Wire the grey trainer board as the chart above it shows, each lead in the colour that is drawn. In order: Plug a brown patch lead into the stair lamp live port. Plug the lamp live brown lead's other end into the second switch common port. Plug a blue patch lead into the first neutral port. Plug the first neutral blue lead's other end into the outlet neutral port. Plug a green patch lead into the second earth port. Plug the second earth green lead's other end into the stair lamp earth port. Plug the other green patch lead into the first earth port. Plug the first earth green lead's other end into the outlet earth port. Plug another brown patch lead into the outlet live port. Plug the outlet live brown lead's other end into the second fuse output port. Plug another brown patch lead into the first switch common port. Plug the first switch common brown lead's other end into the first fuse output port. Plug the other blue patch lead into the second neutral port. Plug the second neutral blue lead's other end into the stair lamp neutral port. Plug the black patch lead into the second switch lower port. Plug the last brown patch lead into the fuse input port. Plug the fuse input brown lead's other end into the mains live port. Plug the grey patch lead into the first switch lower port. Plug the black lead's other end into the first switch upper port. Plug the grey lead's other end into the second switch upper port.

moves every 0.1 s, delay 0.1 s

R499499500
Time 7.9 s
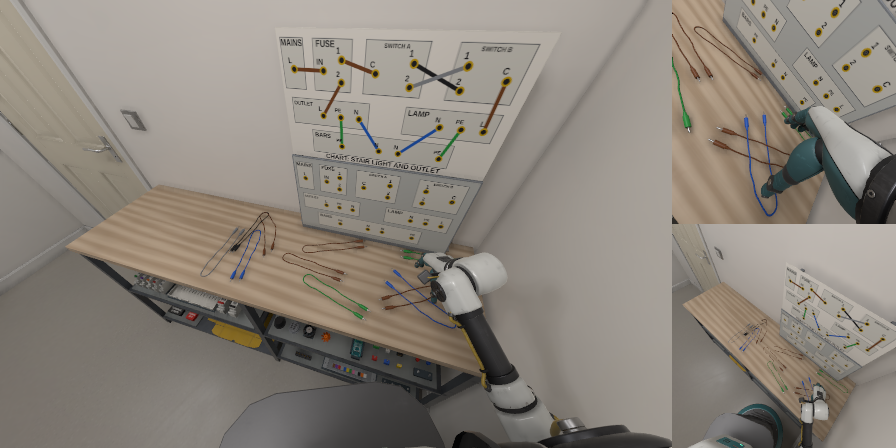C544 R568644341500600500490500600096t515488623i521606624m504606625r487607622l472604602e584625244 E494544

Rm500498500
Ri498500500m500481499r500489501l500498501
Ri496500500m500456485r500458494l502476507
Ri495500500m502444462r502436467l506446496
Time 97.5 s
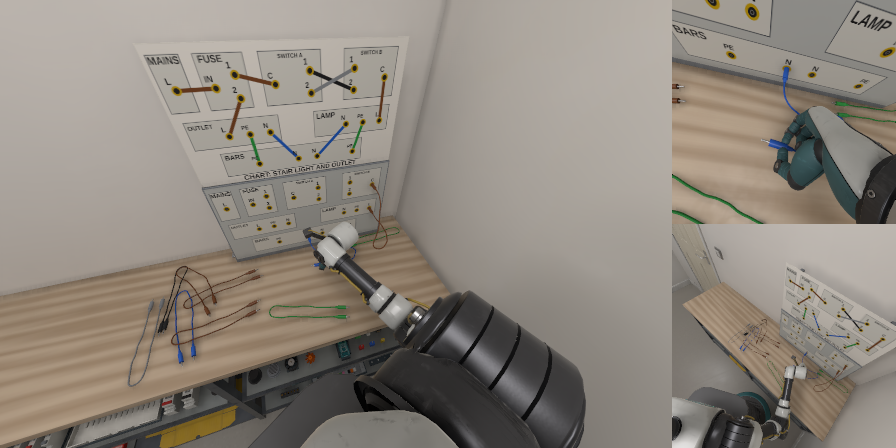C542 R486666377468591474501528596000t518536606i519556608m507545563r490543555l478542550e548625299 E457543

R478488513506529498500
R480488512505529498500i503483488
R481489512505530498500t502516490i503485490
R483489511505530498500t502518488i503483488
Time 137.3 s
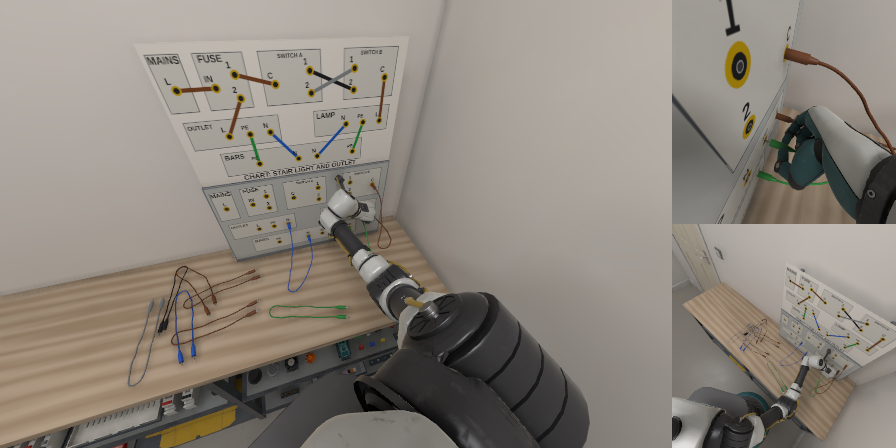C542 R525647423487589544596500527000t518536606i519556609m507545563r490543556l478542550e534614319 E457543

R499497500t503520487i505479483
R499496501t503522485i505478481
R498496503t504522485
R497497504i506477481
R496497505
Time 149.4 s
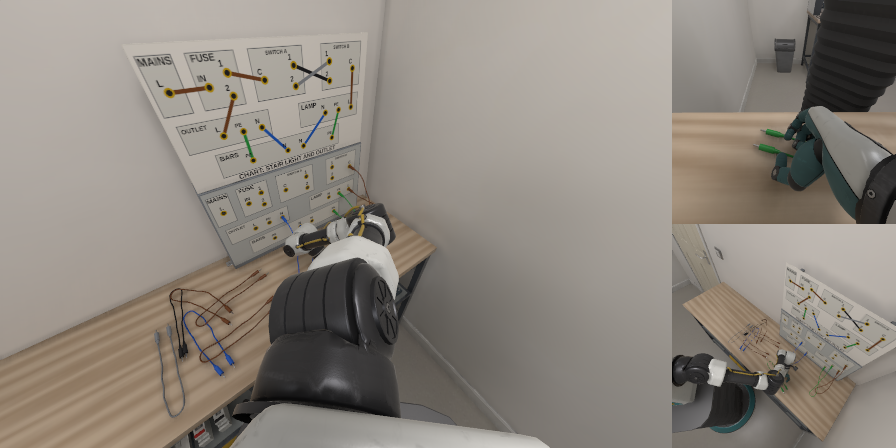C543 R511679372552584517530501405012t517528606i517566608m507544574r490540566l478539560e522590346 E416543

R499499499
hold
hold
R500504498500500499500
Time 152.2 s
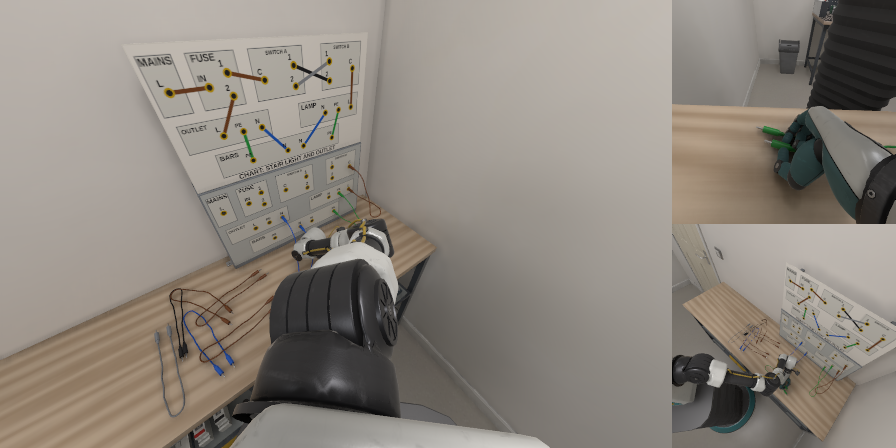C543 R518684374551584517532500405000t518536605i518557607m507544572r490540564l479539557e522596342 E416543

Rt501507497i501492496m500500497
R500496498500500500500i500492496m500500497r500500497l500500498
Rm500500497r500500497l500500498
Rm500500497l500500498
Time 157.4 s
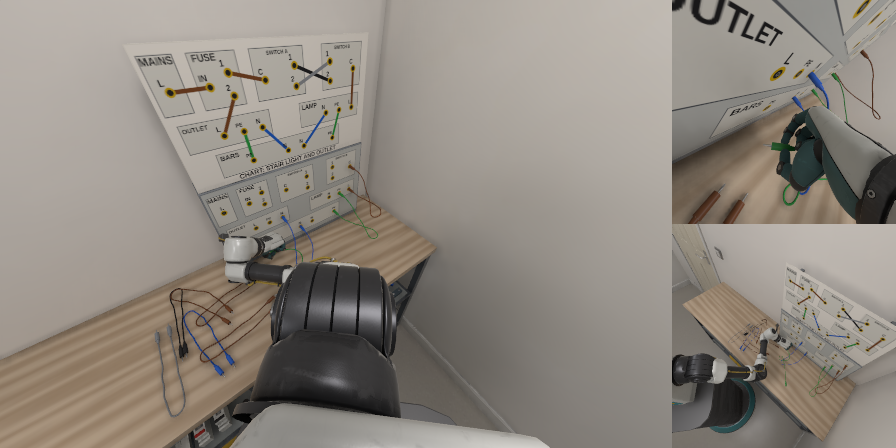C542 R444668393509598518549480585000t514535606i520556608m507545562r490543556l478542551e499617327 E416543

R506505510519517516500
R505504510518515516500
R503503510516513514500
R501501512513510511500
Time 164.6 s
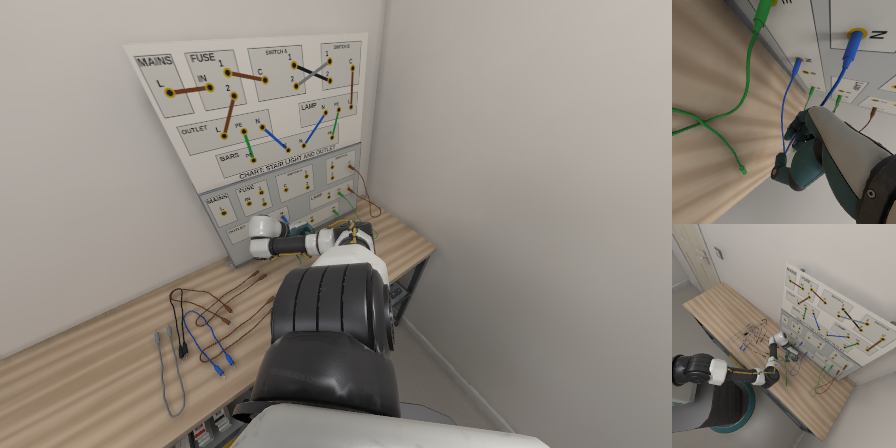C542 R481658391576562478506526596011t518528607i518565607m506543574r490540567l478539559e513598343 E416543

R516507500473484496500
R515507499473484497500
R515506499473483497500
R515506498473483498500
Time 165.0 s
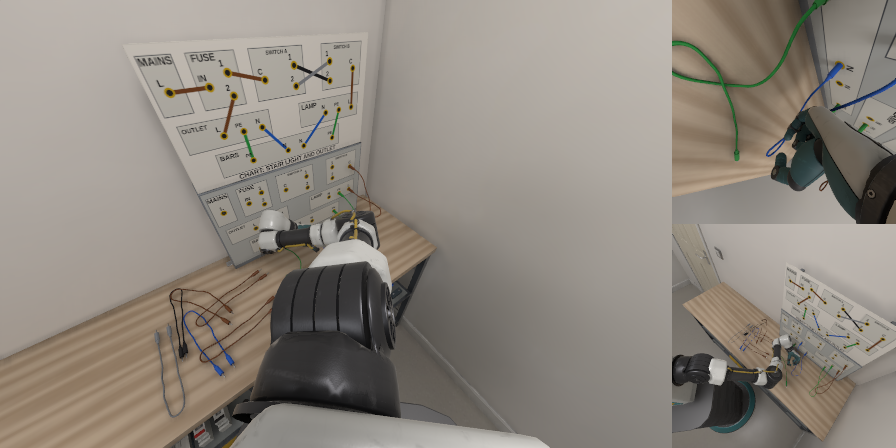C543 R488661392584548475490559580011t518528607i518565607m506543574r490540567l478539559e515593346 E416543

R515506497473483499500
R515506497473483500500
R514506497473482501500
R513506496474482502500
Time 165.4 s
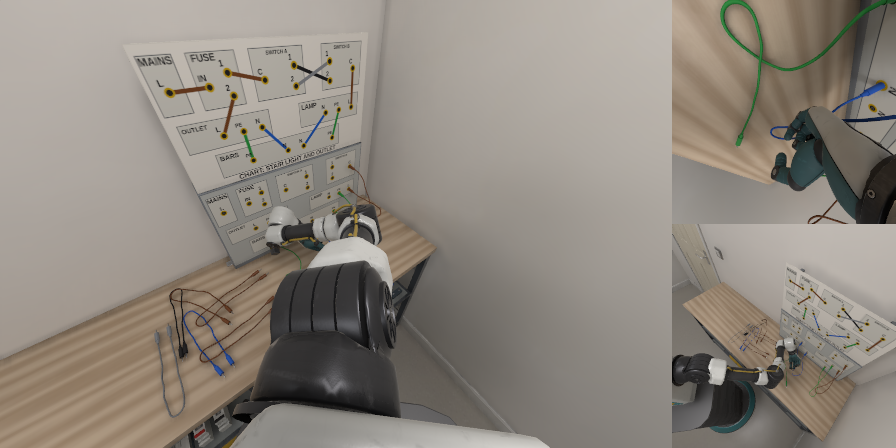C543 R493664391590538480476583551011t518528607i518565607m506543574r490540567l478539559e515590347 E416543

R513505495475482503500
R513505495475481504500
R513505494475481504500
R512505494475480505500
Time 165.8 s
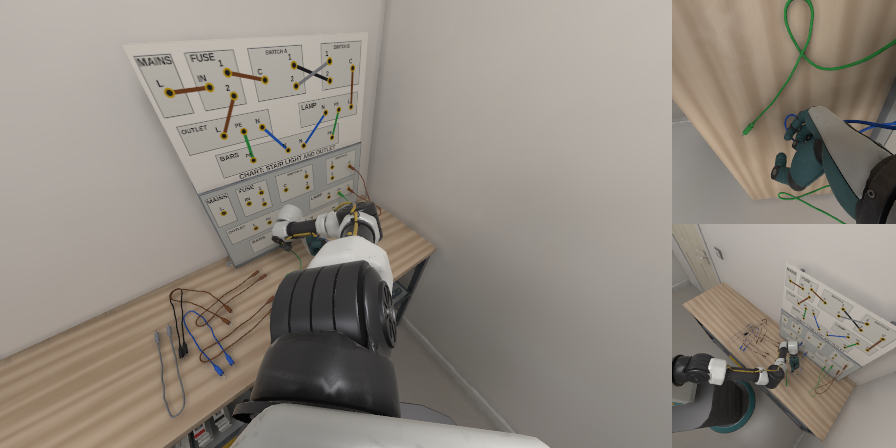C543 R499667390593536489466593514011t518528607i518565607m506543574r490540567l478539559e516588348 E416543

R511504493475480506500
R511503492475480506500
R511502491476480506500
R511502490476479507500
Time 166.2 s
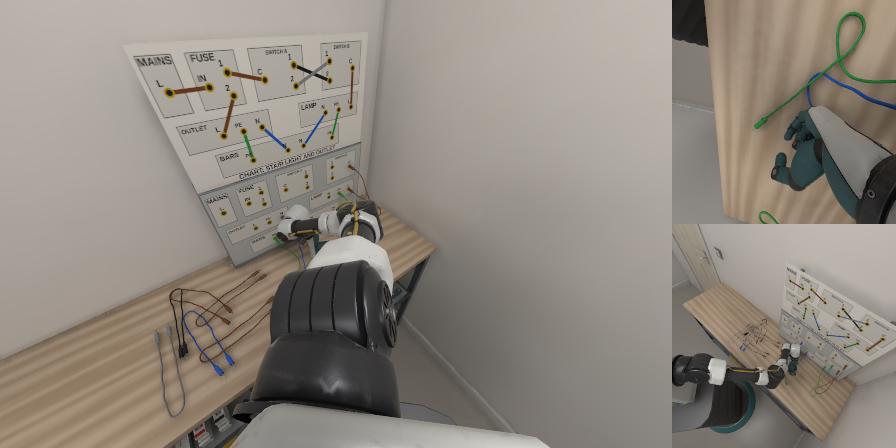C543 R503670389591541501461588474011t518528607i518565607m506543574r490540566l478539559e516588348 E416543

R510501490476479507500
R509501490476480507500
R509501488476480507500
R508501488477480508500
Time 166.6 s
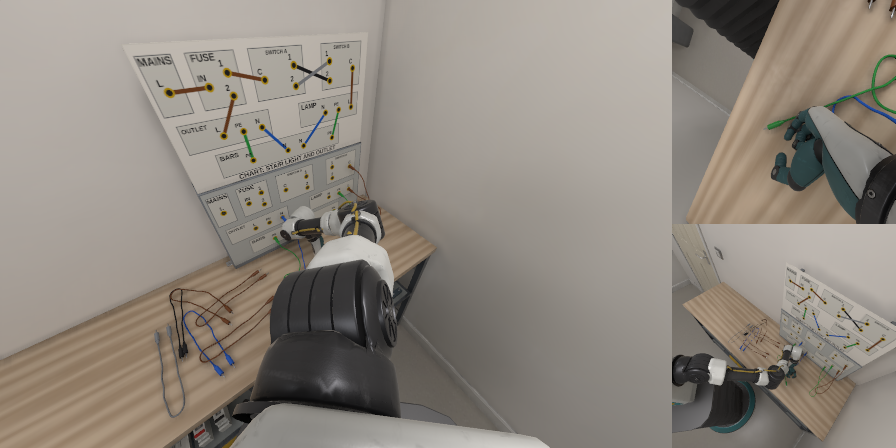C543 R507672386586551510466571438011t518528607i518565607m506543574r490540566l478539559e516588348 E416543

R508500487477480509500
R507500487476481510500
R507500487476481510500
R506502487477482511500
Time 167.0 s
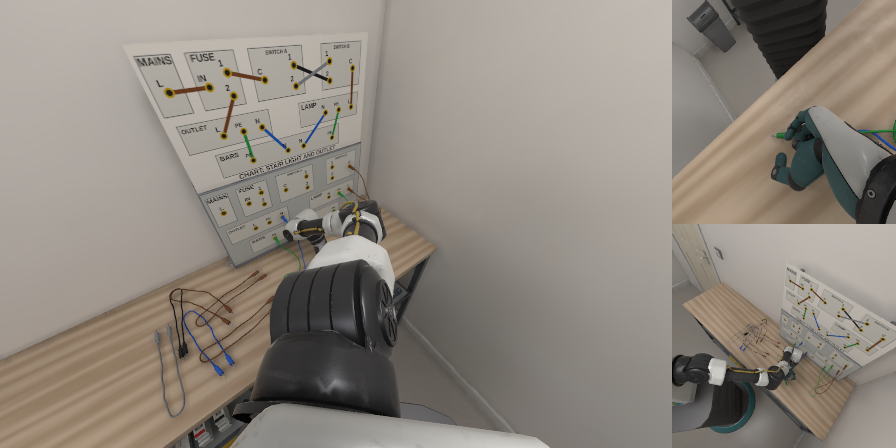C543 R509673382576564514479544413011t518528607i518565607m506543574r490540566l478539559e517588348 E416543

R505503487477482512500
R505504488479484512500
R503505490482486511500
R502509493487490509500
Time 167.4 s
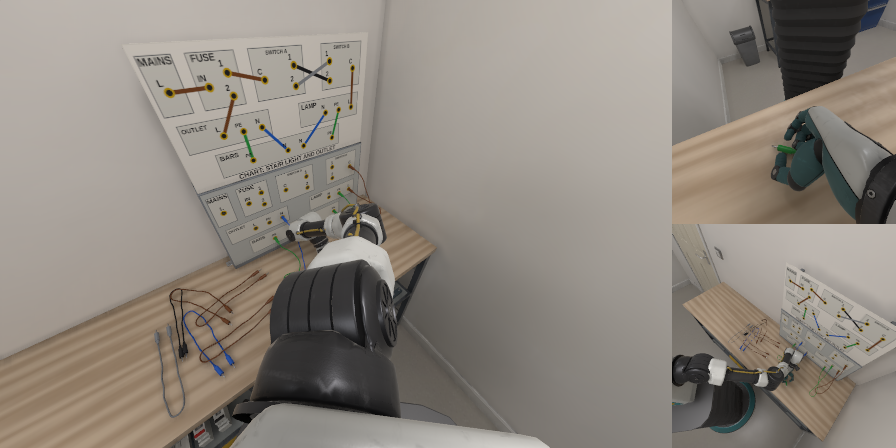C543 R511676378562578509496514401011t518528607i518565607m506543574r490540566l478539559e517590347 E416543

R501513495491493507500
R501510496495496504500
R500504498
hold
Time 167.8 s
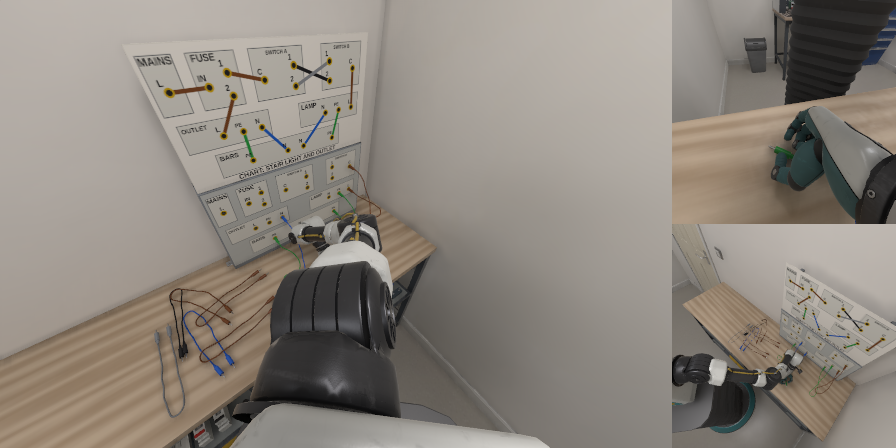C543 R511681376553585503506500400011t518528607i518565607m506543574r490540566l478539559e515596344 E416543

hold
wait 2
R499497498
R499496497
hold
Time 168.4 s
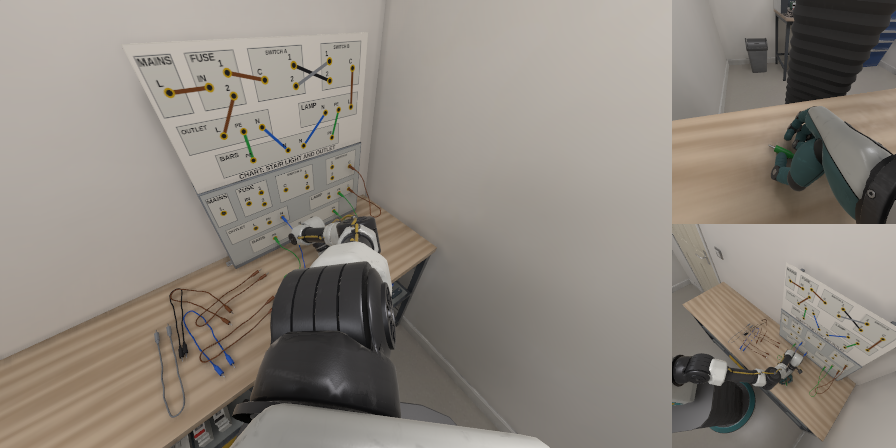C543 R511681376553585504507500400011t518528607i518565607m506543574r490540566l478539559e515596344 E416543

R499497498
hold
hold
hold
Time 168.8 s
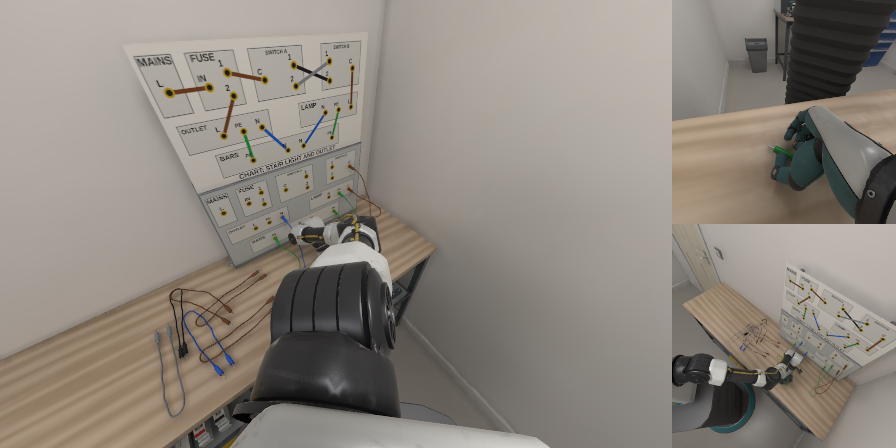C543 R511681376553585504507500400011t518528607i518565607m506543574r490540566l478539559e515596344 E416543

R496499499500506499500
R493500499500511499500
R493504499500510499500
R497506498
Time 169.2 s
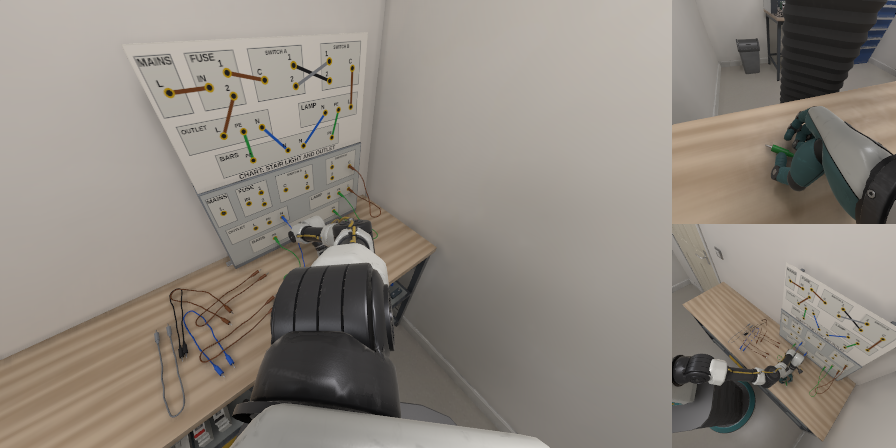C542 R510682376554584499498500400011t518528607i518565607m506543574r490540566l478539559e512598343 E416543

R499508497
R500507497
R500505497
R500502497t500505500i501495501
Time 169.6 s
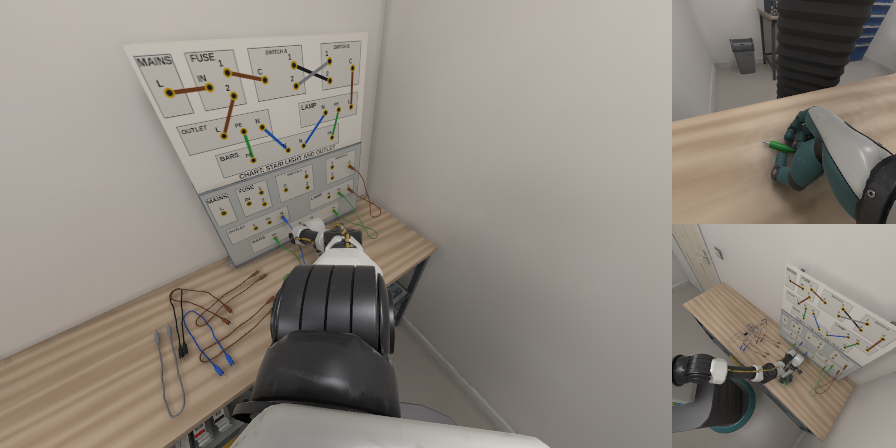C543 R510685376554584498496500400011t518528607i518565607m506543574r490540566l478539559e506602341 E416543

R499501497
R499501497i500495500
Ri500495500
Rt499502500i500495500
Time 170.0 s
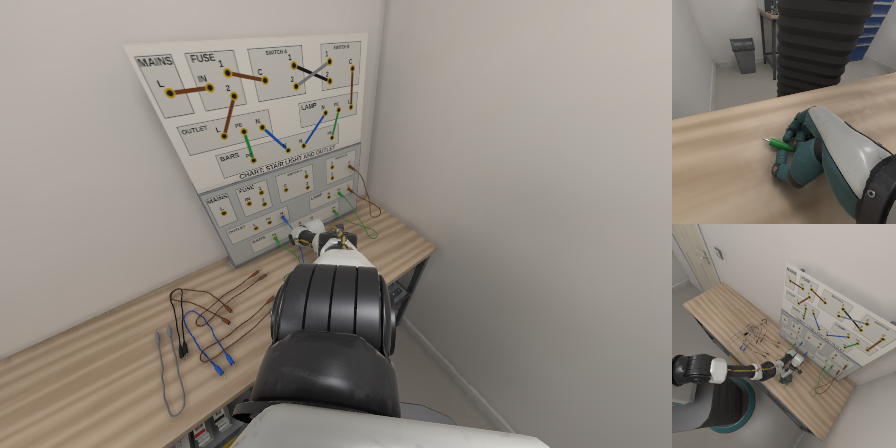C542 R509686377554584498496500400005t519532606i518561608m506543574r490540566l478539559e502604340 E416543

Rt499502500i500495500
Rt499503500i500495500
Rt499502499i500497499
R500500497t500510495i502491495m500500497r500500497l501501498
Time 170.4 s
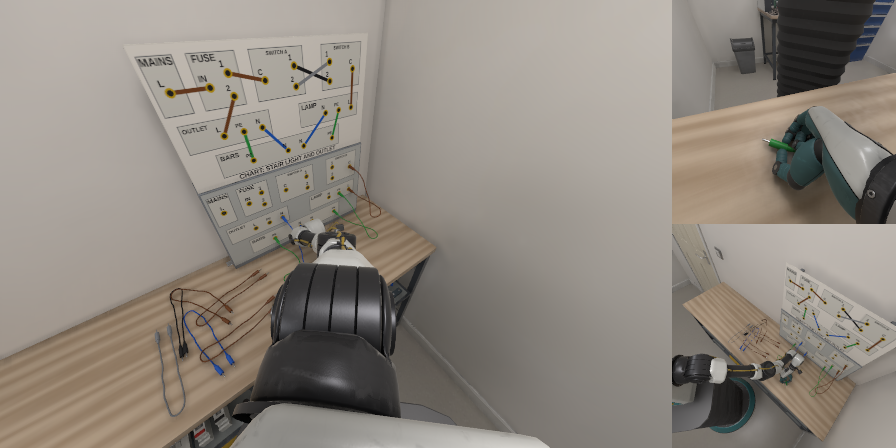C542 R509686377554584498496500400001t519534607i519557608m506543574r490540566l478539559e502604340 E416543

R500497497t501517490i503485490
R500492498t502519489i504483489m500500497l501501497
R501485498m500500497r500500497
R500480498t501514493i502486492m500500497r500500497l500500498
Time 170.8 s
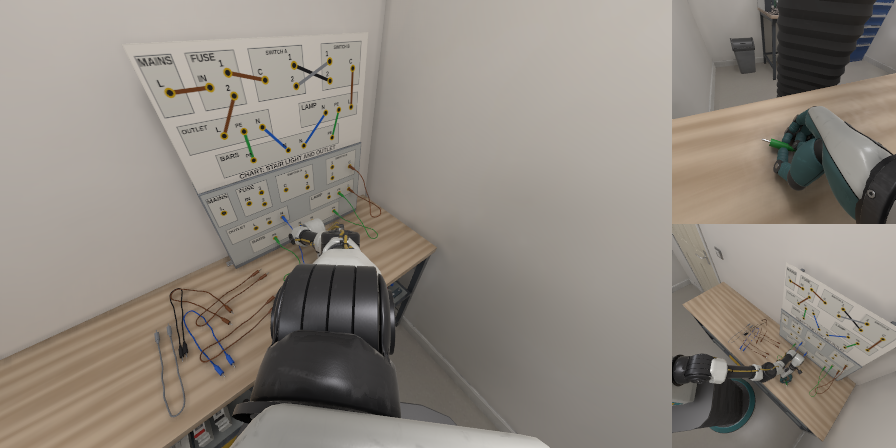C543 R509685376554584498496500400000t518536605i519556607m506543571r490540564l479540557e504603340 E416543

R500483496t501509495i502490495m500500497l500500498
Rt500507496i501492496m500500497r500500497l500500498
Rm500500497l500501498
Rm500500497r500501497l500501498
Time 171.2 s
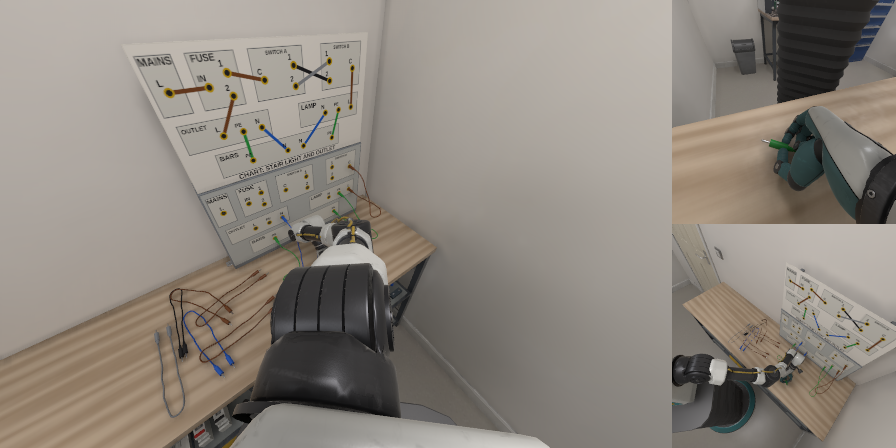C542 R509681376554584498496500400000t518535606i519555607m506544567r490540560l479540554e511598343 E416543

hold
R499494498501501499500t501508496m500501497r500501498l500501498
R498488498504503497500
R495481498508506494500
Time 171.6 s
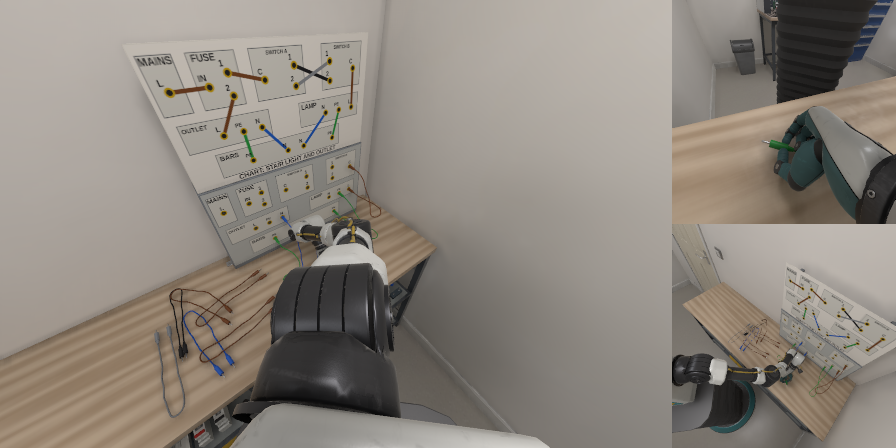C543 R509680376555584498495501400000t518535606i519555607m506544564r490541558l478541552e512598343 E416543

R491477499513510489500m500501499r500501499
R486475500516514485500
R483476500518517484500
R482477500518517485500r500501499
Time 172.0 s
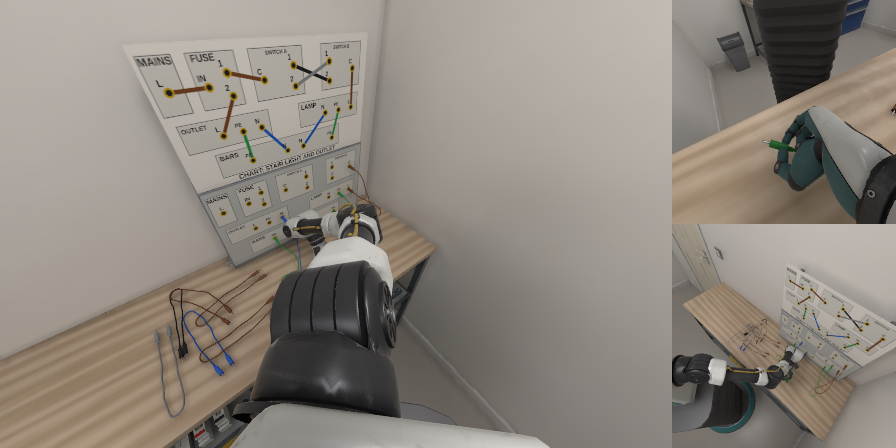C543 R506672377567575503483519403000t518535606i519555607m506545563r490542557l478542551e515590347 E416543

R482478499519517485500
R482479498519518485500
R482479498520518486500
R482480497520518487500
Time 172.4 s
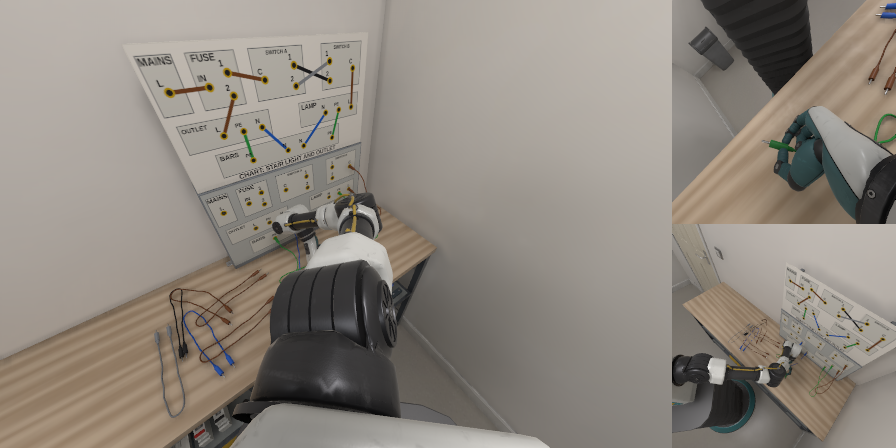C543 R500665377581559503469546417001t518535606i519555607m506545563r490542556l478542551e515584350 E416543

R482480497520518487500
R482481497520519487500
R483481497521518488500
R483481497521518489500
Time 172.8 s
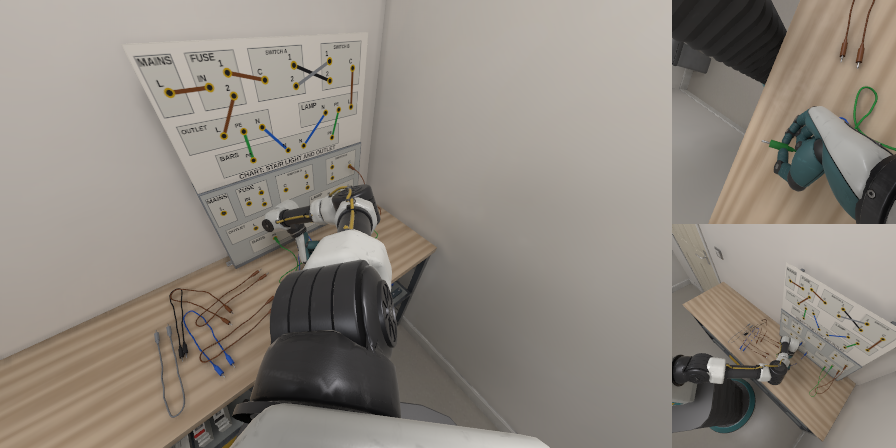C543 R493657376589545496462571441001t518535606i519555607m506545563r490542556l478542551e513580352 E416543

R483482497522518490500
R483483497522518490500
R483483498523517491500
R484483499523517492500
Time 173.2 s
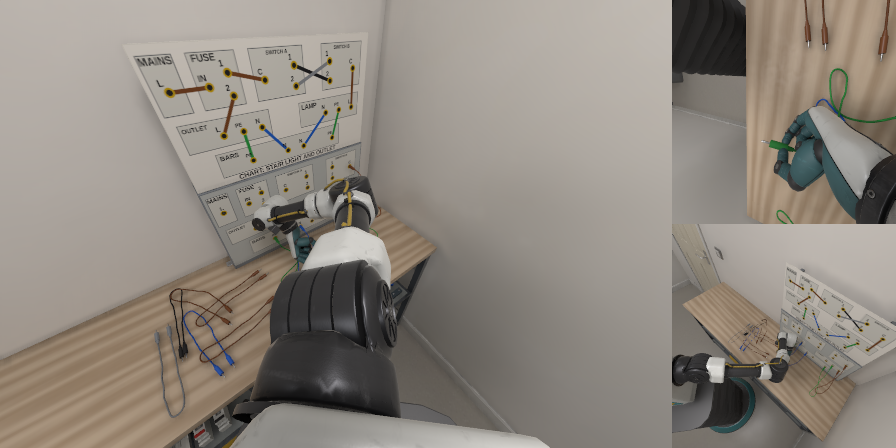C543 R487651375593535486463589473001t518535606i519555607m506545563r490542556l478542551e512576354 E416543

R484483500523517493500
R485485501523517494500
R485487501524517495500
R485489502525516497500
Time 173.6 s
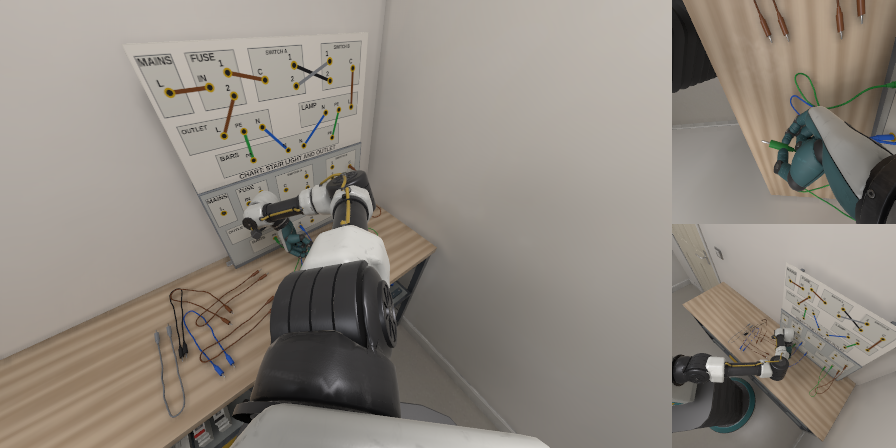C543 R481646375592532476469595508001t518535606i519555607m506545563r490542556l478542551e510573355 E416543

R485491503525516498500
R485493504525516500500
R485495504525516501500
R484495505525515503500
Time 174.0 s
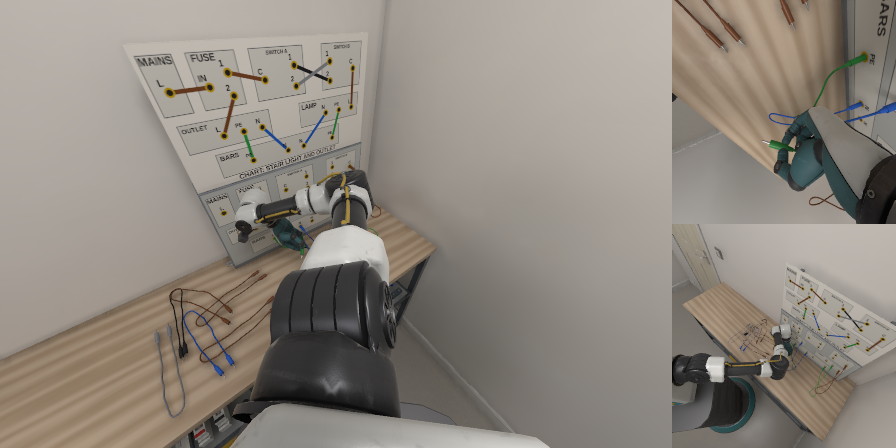C543 R475644377586540469476586544001t518535606i519555607m506545563r490542556l478542551e510572355 E416543

R484496505525515504500
R484497506525515506500
R484498507525515507500
R483498508524515508500
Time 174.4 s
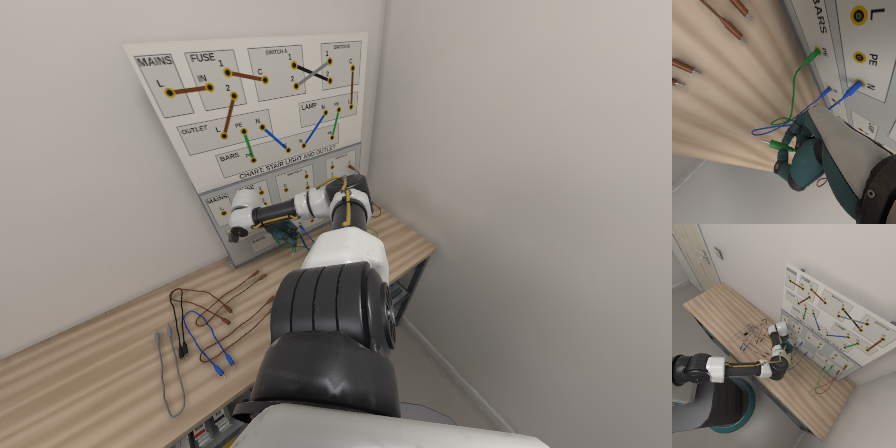C543 R468644380577555468484566574001t518535606i519555607m506545563r490542556l478542551e510575354 E416543

R483499507524515509500
R485500507523516510500t501510496i502490495
R486500508523516511500t501509496i502491496
R487499508522516512500
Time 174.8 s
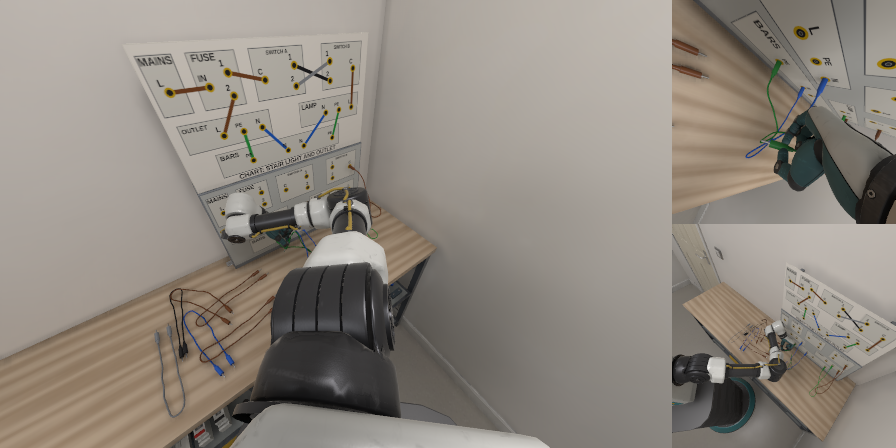C543 R461645383563573473495538592000t518535606i519555608m506545563r490542556l478542551e510581352 E416543

R487499508521516512500
R489500508520516513500
R490501508520517513500
R491500508521517514500
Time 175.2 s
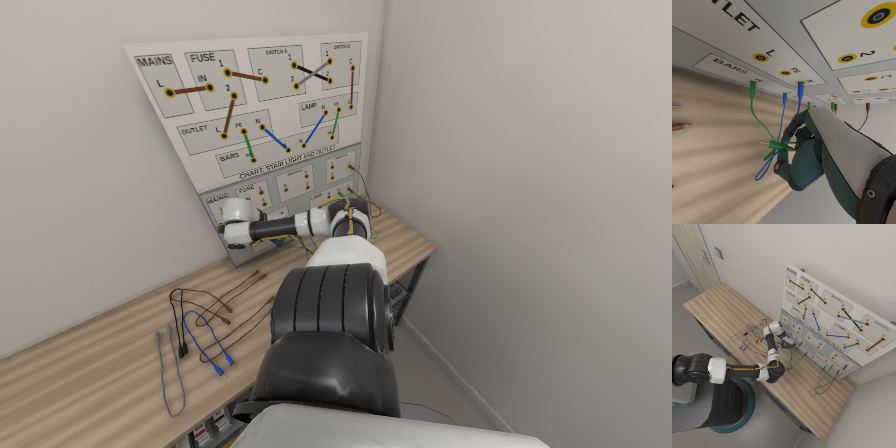C542 R456646387545588484511513599001t518535606i520555608m506545563r490542556l478542551e510587350 E416543

R492501507520518514500
R493501507519517514500
R494501507519517514500
R496501507519517515500
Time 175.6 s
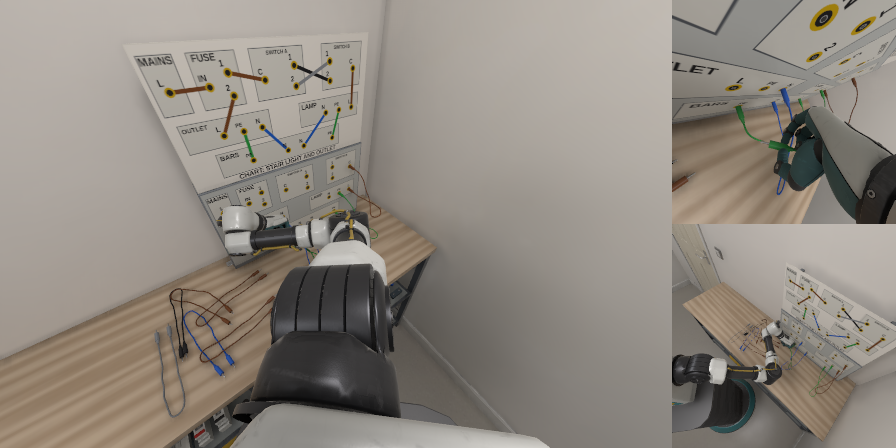C542 R452647391526597500533492594001t518535606i520555608m506545563r490542556l478542551e510594346 E416543

R497501507520517515500
R497501506520517516500
R496500506519516516500
R496499506519515516500
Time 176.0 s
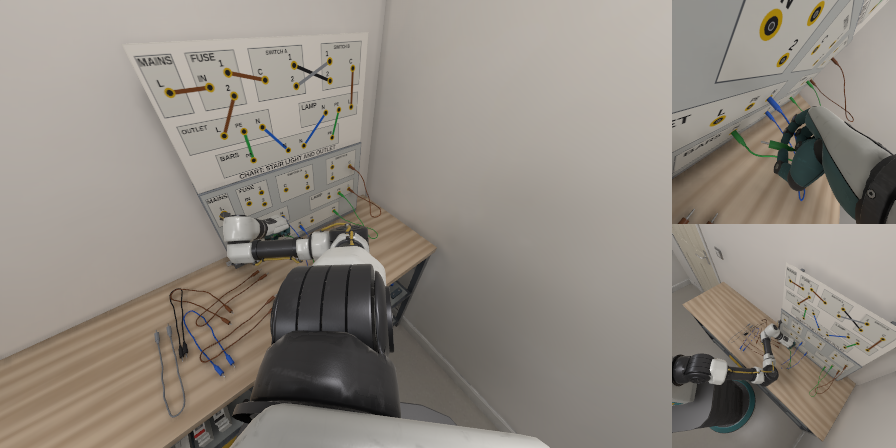C542 R450648395508597521556478580001t518535606i520555608m506545563r490542556l478542551e510601342 E416543

R496499506519514516500
R495499506518513515500
R493498508515511513500
R491498511512509510500
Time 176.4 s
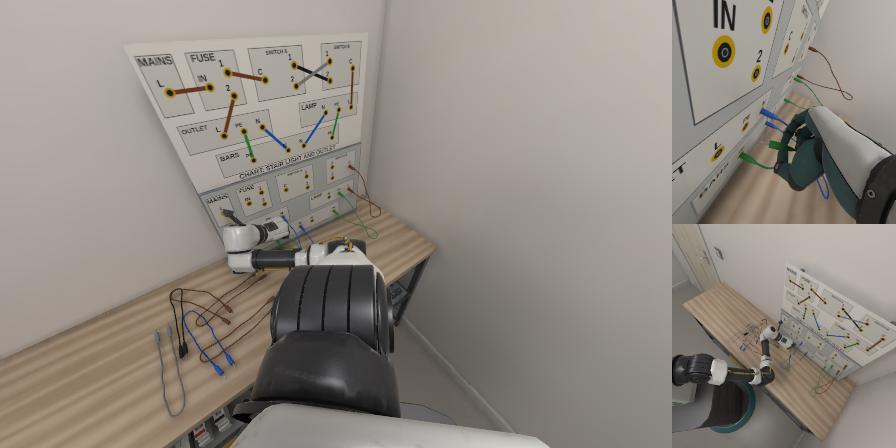C542 R448648399494590543574475562001t518535606i520555608m506545563r490542556l478542551e508607337 E416543

R490499514509506506500
R491500512506503503500
R495499506503501501500
R498498501
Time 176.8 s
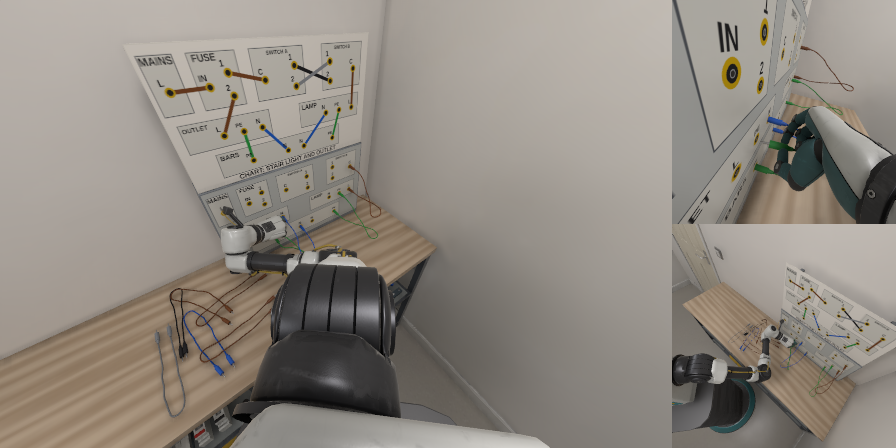C542 R445648404491585553580474554001t517535606i520555608m506545563r490542556l478542551e503612333 E416543

hold
hold
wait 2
R500499499
R500500500t502509496
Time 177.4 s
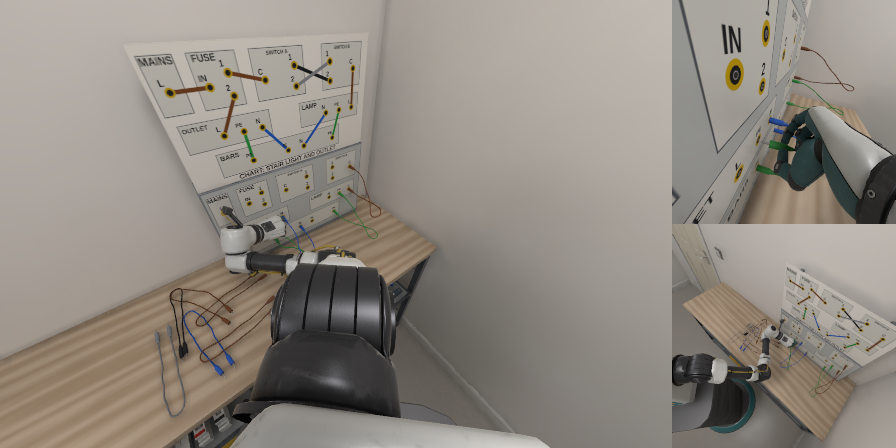C542 R444648404491584553580474554001t517535606i520555608m506545563r490542556l478542551e502612332 E416543

hold
hold
hold
R500498498500501500500
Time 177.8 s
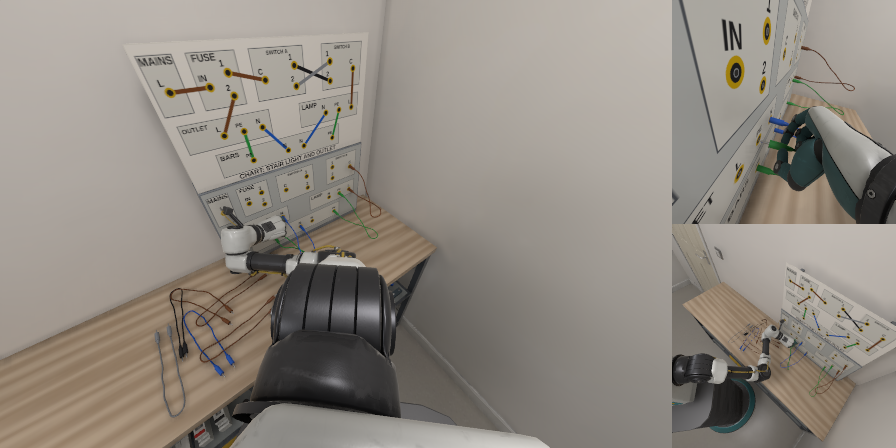C542 R444648404491584553580474554001t518535606i520555608m506545563r490542556l478542551e502612332 E416543

R500499498502504501500
R500500498504508503500
R499500499504507503500
R498499501
